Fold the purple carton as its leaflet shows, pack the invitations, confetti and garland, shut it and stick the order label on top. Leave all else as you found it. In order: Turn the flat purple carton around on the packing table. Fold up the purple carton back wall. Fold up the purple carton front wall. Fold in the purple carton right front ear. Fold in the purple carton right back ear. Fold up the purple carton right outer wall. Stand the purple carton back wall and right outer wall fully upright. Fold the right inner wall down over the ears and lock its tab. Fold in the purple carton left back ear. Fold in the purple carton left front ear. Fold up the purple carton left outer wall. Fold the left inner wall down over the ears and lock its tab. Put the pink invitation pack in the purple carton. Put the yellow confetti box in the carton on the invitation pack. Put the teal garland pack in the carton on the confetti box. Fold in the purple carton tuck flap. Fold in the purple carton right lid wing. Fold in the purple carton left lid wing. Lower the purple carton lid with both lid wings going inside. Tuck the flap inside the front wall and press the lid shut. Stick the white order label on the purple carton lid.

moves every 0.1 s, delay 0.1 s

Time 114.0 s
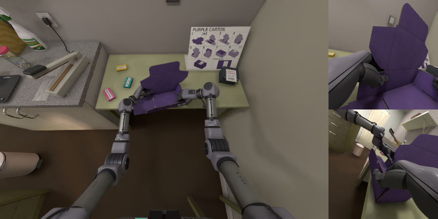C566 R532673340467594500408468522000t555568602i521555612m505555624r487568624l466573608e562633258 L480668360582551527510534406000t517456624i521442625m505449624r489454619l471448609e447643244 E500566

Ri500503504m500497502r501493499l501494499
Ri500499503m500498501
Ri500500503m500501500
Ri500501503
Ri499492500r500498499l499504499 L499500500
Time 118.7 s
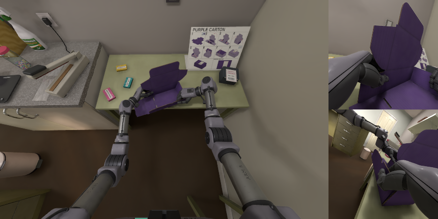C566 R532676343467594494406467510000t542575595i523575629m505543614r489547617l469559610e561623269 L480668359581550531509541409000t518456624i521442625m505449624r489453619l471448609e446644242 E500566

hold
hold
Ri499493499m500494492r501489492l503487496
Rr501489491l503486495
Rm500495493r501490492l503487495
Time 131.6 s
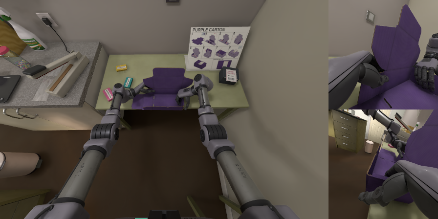C566 R531677339484595474403490522029t555503618i521547620m505547621r489549621l470555610e555620271 L483668363586550497473541413000t518457624i521442625m505450624r489454619l471448609e439618273 E500566

Rt516502493r500501499
Rt516503492r500502498
R499502498t514503492r500501498
R499499497500501500500 L499499500501500500500
R498496495502502500500r500499500
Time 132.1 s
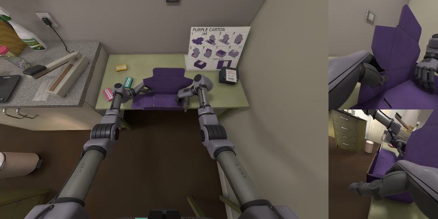C566 R531677339484595474403490522025t580506606i520546620m505546621r489550619l470555610e555620271 L483668363587550497473541413000t518457624i521442625m505450624r489454619l471448609e439618273 E500566

R498497492503504501500t501501499r500499501 L499500498502500500500
R499501489504505501500 L500501498
R500504489504505501500 L501501498501501500500
R500506491503504501500m500499499r500499501 L501500499501501500500
Rm500498499r500498501
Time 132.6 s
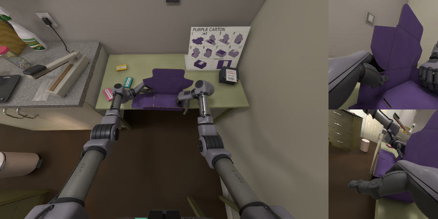C566 R530677335482597481405487528024t582508604i520546620m505547621r489550620l470555610e555630262 L483668363587550498473543414000t518457624i521442625m505450624r489454619l471448609e439619273 E500566

R501503498r500498501
Rm500499500
Rr500499500
Rt490518506m500501500r500499499
Rt485522510m500501500r500500498
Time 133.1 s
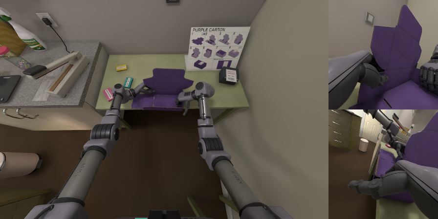C566 R530677335481597483405486529023t582508605i520546620m505546621r489549621l470555610e555632259 L483668363587550498473543414000t518457624i521442625m505450624r489454619l471448609e439619273 E500566

Rt482533503
Rt484535495r500500498
Rt487534490r500499499 Lt502466481i498524488m500509495r500499500
Rt488529487r500499501
Rt488526488m500498500r500496501l500498500
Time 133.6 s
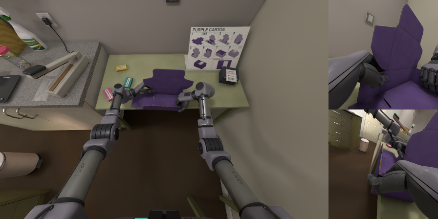C566 R530678334481597483405486528000t562548608i520546620m505548621r489551619l470556610e555632259 L483668363587550498473543414000t517457624i521442625m505450624r489454619l471448609e439619273 E500566

Rt488522490m500496499r501493500l501497500
Rt488519492m500495498r501492499l501496500
Rt488516493m500495497r501492499l501495499
Rt488515494m500495496r501494499l501495499
hold
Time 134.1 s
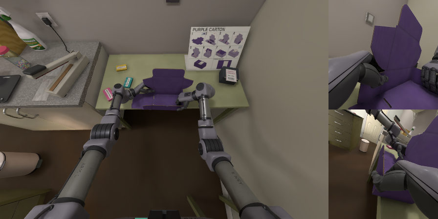C566 R530677334480597485405485526000t557559603i520546620m505545621r489547621l471554610e555633258 L483668363587550498473543414000t517457624i521442625m505450624r489453619l471448609e439618273 E500566

hold
R500506502t498510493m500504502r500504500l499503500
R499510501t500509493m500507504r499508500l499506500
R499513501t501508493m500509505l499506500
R499515501t499508494m500502501r499509502l499505500
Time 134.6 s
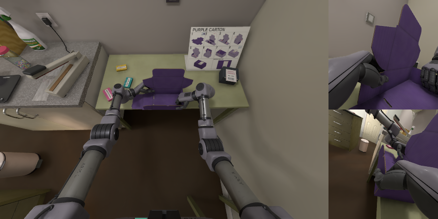C566 R530678334480597485405485527000t554569597i520546620m505548621r489548618l470556610e555633259 L483668363587550498473543414000t517457624i521442625m505450624r489453619l471448609e438619273 E500566

Rt496507496m500499501r499509504l500502500
R498514499496502499500t493506498m500498501r500505504l501497500
hold
R498514498
Rr500497502l501496500
